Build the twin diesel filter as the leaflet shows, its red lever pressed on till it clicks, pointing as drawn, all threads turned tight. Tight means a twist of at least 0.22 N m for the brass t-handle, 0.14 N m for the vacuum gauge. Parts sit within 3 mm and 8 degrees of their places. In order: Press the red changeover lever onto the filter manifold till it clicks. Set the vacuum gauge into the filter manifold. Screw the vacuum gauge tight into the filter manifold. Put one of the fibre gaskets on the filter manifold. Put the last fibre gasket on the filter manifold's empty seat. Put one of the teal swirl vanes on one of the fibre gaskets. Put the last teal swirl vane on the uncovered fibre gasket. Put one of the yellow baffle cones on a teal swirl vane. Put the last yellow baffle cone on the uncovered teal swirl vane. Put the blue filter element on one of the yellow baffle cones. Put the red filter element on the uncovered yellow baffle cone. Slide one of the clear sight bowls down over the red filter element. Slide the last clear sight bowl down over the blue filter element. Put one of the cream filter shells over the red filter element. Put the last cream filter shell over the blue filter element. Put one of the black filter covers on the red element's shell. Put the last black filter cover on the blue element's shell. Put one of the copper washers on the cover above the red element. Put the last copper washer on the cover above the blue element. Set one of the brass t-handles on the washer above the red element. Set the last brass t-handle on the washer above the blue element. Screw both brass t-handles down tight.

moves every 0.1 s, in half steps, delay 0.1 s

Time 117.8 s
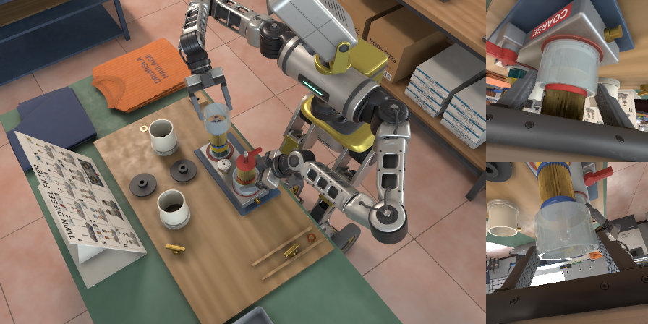C555 R474757465530569434591500541082e463734571 L496792431430569520472500404083e581741367

hold
hold
hold
R500500500 L500496500
R498506500 L500486500
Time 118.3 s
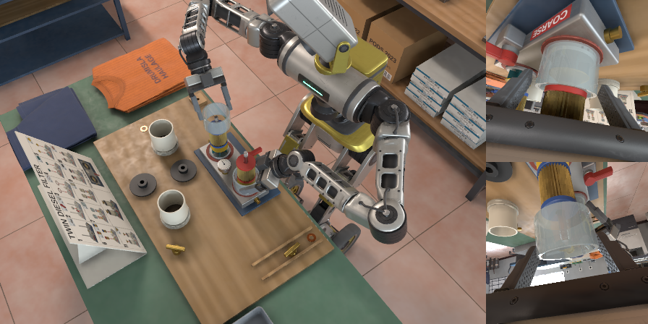C555 R474757465530569434591500541082e463734571 L496792431431570520472500404095e581741367

R496512501 L500470500
R498522500 L494444501500498498500
R500536500 L482422500499494496500
R500562500 L464412503497492492500
